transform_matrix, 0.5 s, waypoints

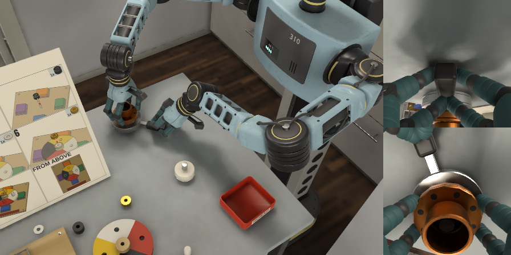R 538 -200 50, 1 0 -100, 90 43 1, 57, tips 19 -36 130, 19 37 131, -19 38 131, -19 -37 131. L 465 -120 26, 41 -46 -79, 74 67 0, 16, tips 18 14 130, 19 -18 131, -19 -5 130, -19 5 130. Camera 796 586 945, -35 -54 -77, -85 52 2
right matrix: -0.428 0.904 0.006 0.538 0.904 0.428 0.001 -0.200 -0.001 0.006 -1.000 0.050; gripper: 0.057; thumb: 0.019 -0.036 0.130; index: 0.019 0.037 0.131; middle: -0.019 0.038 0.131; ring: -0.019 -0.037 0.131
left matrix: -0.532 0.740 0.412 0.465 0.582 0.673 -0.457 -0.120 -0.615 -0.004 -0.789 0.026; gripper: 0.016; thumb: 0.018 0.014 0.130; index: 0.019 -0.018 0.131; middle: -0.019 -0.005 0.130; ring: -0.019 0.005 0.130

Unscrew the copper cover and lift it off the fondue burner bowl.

right matrix: -0.263 0.965 0.003 0.538 0.965 0.263 0.002 -0.201 0.001 0.004 -1.000 0.048; gripper: 0.079; thumb: 0.019 -0.048 0.131; index: 0.019 0.049 0.130; middle: -0.019 0.049 0.130; ring: -0.019 -0.048 0.131
left matrix: -0.532 0.739 0.413 0.465 0.583 0.673 -0.455 -0.120 -0.614 -0.001 -0.789 0.025; gripper: 0.001; thumb: 0.018 -0.011 0.117; index: 0.019 0.025 0.103; middle: -0.019 0.031 0.101; ring: -0.019 -0.031 0.101
